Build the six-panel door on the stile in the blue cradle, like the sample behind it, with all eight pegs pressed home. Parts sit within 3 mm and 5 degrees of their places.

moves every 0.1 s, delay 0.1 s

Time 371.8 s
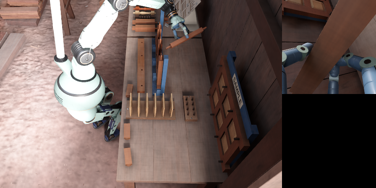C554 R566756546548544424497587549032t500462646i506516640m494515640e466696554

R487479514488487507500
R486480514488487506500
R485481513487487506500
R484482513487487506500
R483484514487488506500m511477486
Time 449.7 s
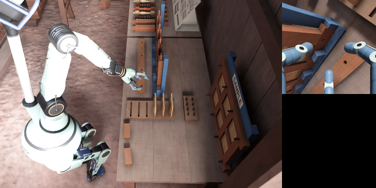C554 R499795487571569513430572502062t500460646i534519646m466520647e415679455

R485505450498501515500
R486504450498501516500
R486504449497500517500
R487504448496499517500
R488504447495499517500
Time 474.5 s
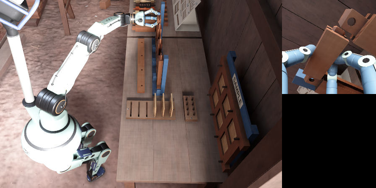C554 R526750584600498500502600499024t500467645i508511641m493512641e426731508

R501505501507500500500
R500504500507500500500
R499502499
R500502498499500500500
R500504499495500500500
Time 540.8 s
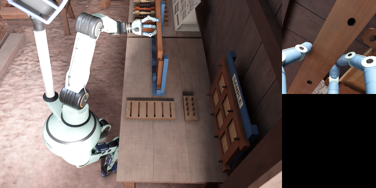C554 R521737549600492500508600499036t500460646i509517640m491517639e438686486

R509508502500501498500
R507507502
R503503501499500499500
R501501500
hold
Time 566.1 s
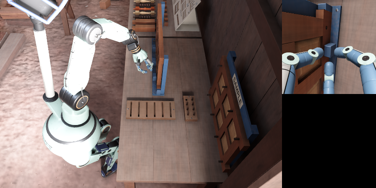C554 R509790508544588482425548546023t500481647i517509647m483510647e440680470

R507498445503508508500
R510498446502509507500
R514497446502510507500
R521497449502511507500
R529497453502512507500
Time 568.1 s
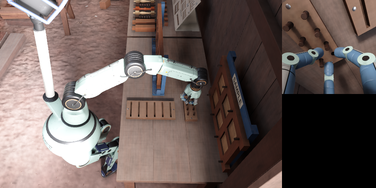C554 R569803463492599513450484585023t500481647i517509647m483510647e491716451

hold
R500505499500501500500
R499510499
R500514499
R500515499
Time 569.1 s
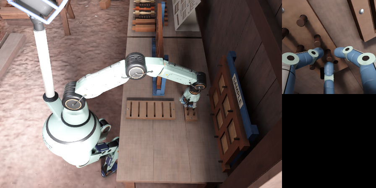C554 R569811462492599513451484586023t500481647i517509647m483510647e493718451

hold
Rt500505500i495498500m505497500
Rt500505500i495497500m505497500
Rt500505500i495497500m505497500
Rt500505500i495497500m505497500
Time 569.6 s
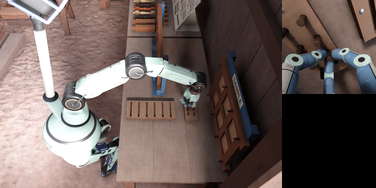C554 R569811462492599513451484586010t500487647i511507647m489506647e493718451

Rt500501499i498499499m502499499
Rt500508495i490494493m511494493
Rt500515491i481489486m519489486
Rt500519488i476486481m524486481
Ri477487483m523487482
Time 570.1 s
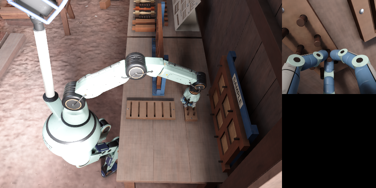C554 R569811462492599513451484586004t500490646i509505646m492505646e493718451

Rt500518489m523487483
hold
Ri478486483
Rt500512493i484489489m516491489
Rt500512494m516491490
hold
R500498500
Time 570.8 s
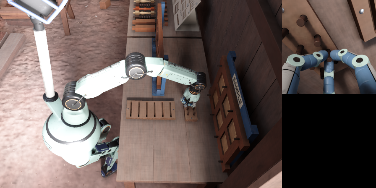C554 R569811462492599513451484586004t500490646i509505646m492504646e493718451

R500487500
R499475503
R497464514498498498500t500514493m517491489
R495459527495496496500
R493459536493494494500t500515492i482489488m518491488
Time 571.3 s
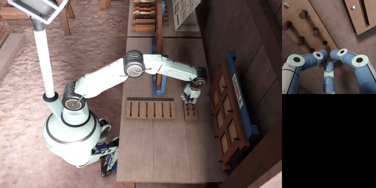C554 R569801465493599512450486585004t500489646i509505646m492504646e490713453

R491462540492493493500
R490464541492493492500m519490487
R489465542493493491500t500515491i481488487
R488464542493492490500t500516491m519489487
R487464541493492490500i480488486m520489486
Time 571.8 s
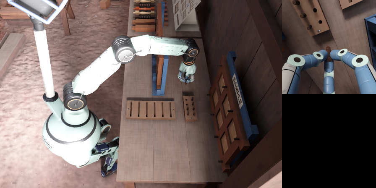C554 R564780486507600498439506579004t500490646i509505646m492505646e477701464

R488464541493492489500i480487486
R489465541493492489500t500516490i479487485
R488464541493492488500t500517490m521488485
R487465540493493488500
R486465541493493488500i478486484m522488484
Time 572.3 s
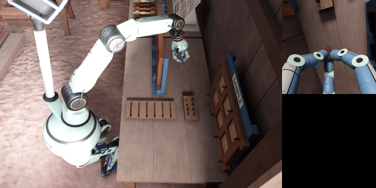C554 R558760508529595488431529567004t500490646i509506646m492505646e464694473

R485467542493493488500t500517490
R483469543493493488500
R479473542493493488500
R475475542493493488500
R472478542494493489500
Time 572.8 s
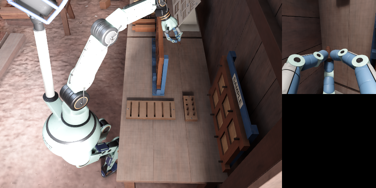C554 R550742530552584481433553552004t500490646i509506646m492505646e455691481

R470481542494493489500
R468484541494493489500
R466488541494493489500
R465491541494493488500
R465495542494493487500
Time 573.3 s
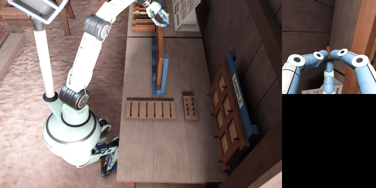C554 R533732553570568480440572536004t500490646i509506646m492505646e445692489

R465499543494493486500t500518489i478485483
R468506543493492485500
R471511543493491485500
R475517542493491484500
R478521542494491484500
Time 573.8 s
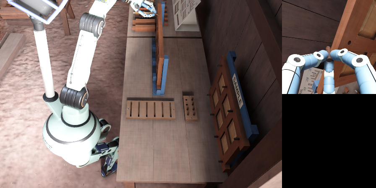C554 R515732576588545485458589519004t500490646i509505646m492505646e437698502

R482526541494491485500
R486530539494491486500
R495529533494491488500
R504525526495492490500
R512514513
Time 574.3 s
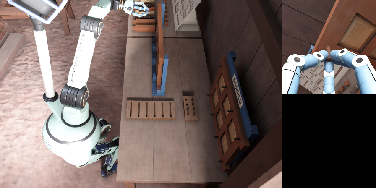C554 R507745598598518497482598503004t500490646i509505646m492505646e432712516

R515504504500498498500
R510500499
hold
hold
hold
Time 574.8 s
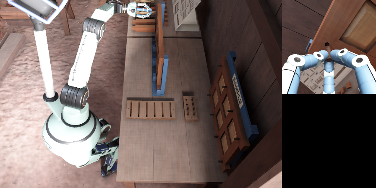C554 R512749601599513501487599500004t500490646i509505646m492505646e435717518

R501500500
R503500500499499498500
R504500499499499496500
R504500499
R504501500
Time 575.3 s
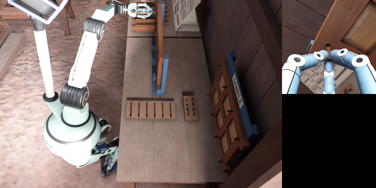C554 R513749601600510502490600499004t500490646i509505646m492505646e435717518

R505500500
R505500500
R506500500
R506500500
R505499499
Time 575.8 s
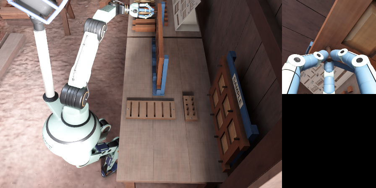C554 R516749601600510502490600499004t500490646i509505646m492505646e436718518

hold
R500500500
hold
hold
R504500500
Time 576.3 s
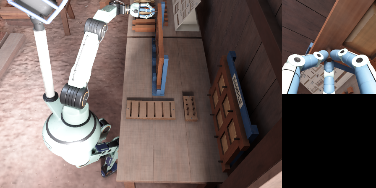C554 R516749601600510502490600499004t500490646i509505646m492505646e437718518

R508500500
R510500500
R509500500
R508500500
R509500500
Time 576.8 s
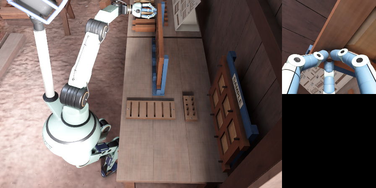C554 R520749601600510502490600499004t500490646i509506646m492505646e438719518

R510500500
R510500499
R510500499
Rt500517490i477486483m522487483
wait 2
R506500499t500509496i488492493m512493493
R502501499t500499500i500499500m500500501
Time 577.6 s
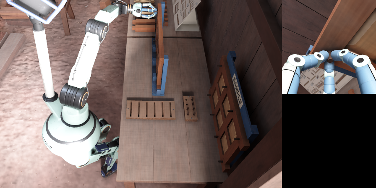C554 R520748601600510502490600499003t500491645i509507646m493505645e439719518

R500501499t500498500i502501500m498501500
R500500499t500496500i503502500m497502500
Rt500493500i506503500m493504499
R500500500t500491501i506503500m492504500
R496500500t500494501i504501501
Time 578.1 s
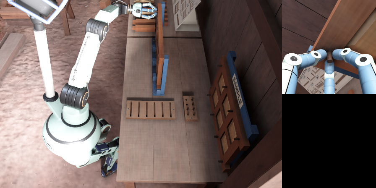C554 R520749601600510502490600499015t500485646i514509646m488508646e438719518

R491500500m497501501
R485498500
R483498500
R488498500
R496499500
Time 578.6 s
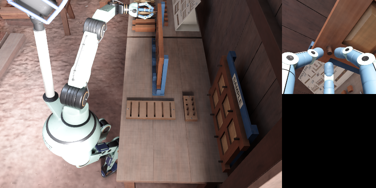C554 R514748601600510502490600499023t500480646i517510647m483510646e436717518

hold
hold
R498490494501502503500
R497479485502504507500
R502472474503506511500
R509471467503509514500
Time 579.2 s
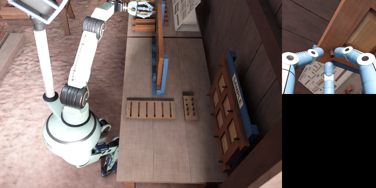C554 R513744598599514499486599501023t500480646i516510647m483510646e435713515

R517474462503510515500
R524480460503510515500
R529486459503510515500
R532491459503510514500
R532496460502509514500
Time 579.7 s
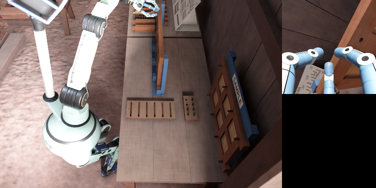C554 R523732577590541484461591511023t500480646i516510647m483510646e440701504

R533500460503509513500
R533504459503509513500
R532507458503509513500
R529511459504508513500
R527515459504509513500
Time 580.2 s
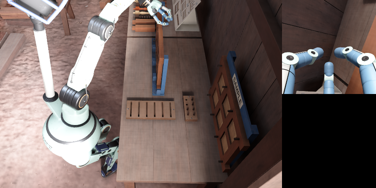C554 R540734555573562473442578524023t500480646i516510647m483510646e450700497

R524520459503509513500
R522525460503509513500
R519528460504509513500
R515530461504509513500
R512532462503509513500
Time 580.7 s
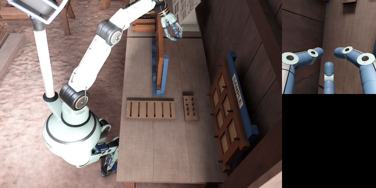C554 R553746532550580468430560540023t500480646i516510647m483510646e461701490

R511534462503509514500
R510535462504509514500
R509535462504509513500
R509535461503510512500
R509533462503509512500
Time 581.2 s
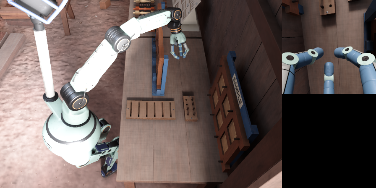C554 R558765511523592467426538555023t500480646i516510647m483510646e471705483

R508529466503508510500
R507525470503506509500
R505517479502504506500
R504512486502503504500
R502505493
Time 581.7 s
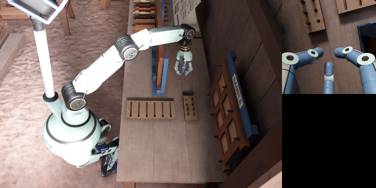C554 R561780494502596470429522567023t500480646i516510647m483510646e481712476

hold
hold
hold
B498498500
B492491500
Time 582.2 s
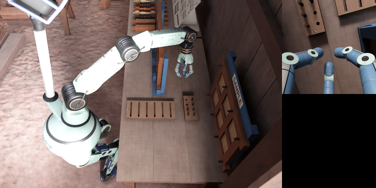C554 R562781493500596471429520568023t500480646i516510647m483510646e482713475

B484483499
B477476498
B476475498
B479478499
B486486500
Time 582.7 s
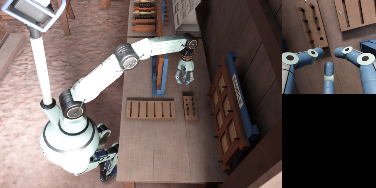C554 R561781477500596472430520568023t500480646i516510647m483510646e482713462

hold
hold
hold
hold
hold
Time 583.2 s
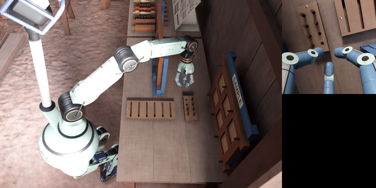C554 R561781475500596471430521568023t500480646i516510647m483510646e481713457

hold
hold
R503506493504502501500
R507514486508505501500
R510521478511507502500
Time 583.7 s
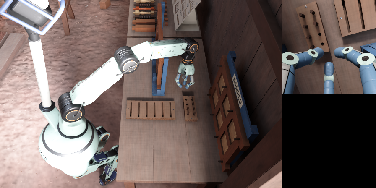C554 R561783473499597475431517570023t500480646i516510647m483510646e482713456

R511526474514509502500
R512529471515510502500
R511528472515510502500
R510525475514509501500
R508521479512507501500
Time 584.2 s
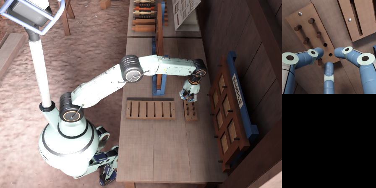C554 R567797459493600501444495583023t500480646i516510647m483510646e487715444

R505515484508505501500
R503510490505504500500
R501505495503502500500
hold
hold
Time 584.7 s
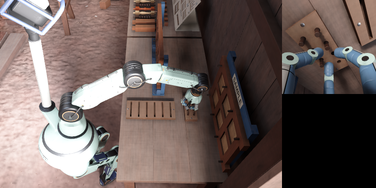C554 R569803454492599514451484586023t500480646i516510647m483510646e491718437

hold
R500505499
R499511498
R499514499
R500514500
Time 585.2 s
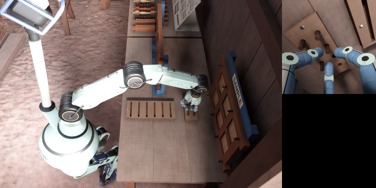C554 R569806453492599514451484586023t500480646i516510647m483510646e491718437

R500512500
R500509500
R500504500
hold
R500500500
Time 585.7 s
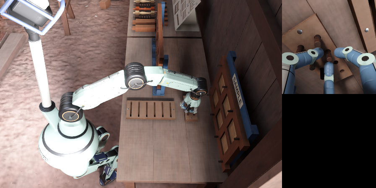C554 R569811453492599514451484586023t500480646i516510647m483510646e492720438

Rt500505500i495497500m504498500
hold
Rt500505500i495497499m504498500
Rt500505500i495497499m504497500
Rt500505500i495497500m504498500
Rt500505500m504497500
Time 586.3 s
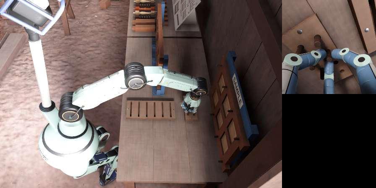C554 R569811453492599514451484586012t500486646i511507647m487507647e492720438

Rt500501500i498499500m503499500
Rt500506496i491495494m509495494
Rt500513492i482490487m518490488
Rt500519489i477487482m524486482
Rm523487483
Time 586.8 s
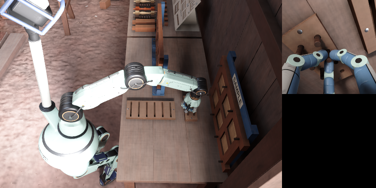C554 R569811453492599514451484586005t500489646i508505646m490506646e492720438

Ri479488484
Rt500517490
hold
hold
R500487500
R500473503499500500500
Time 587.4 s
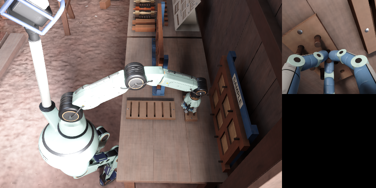C554 R569811453492599513451484586004t500490646i507504645m490506646e492720438

R498462513497498498500
R497458525494496495500
R495457535492494493500
R493460538492493492500
R492461540492493491500i479489485m522486484
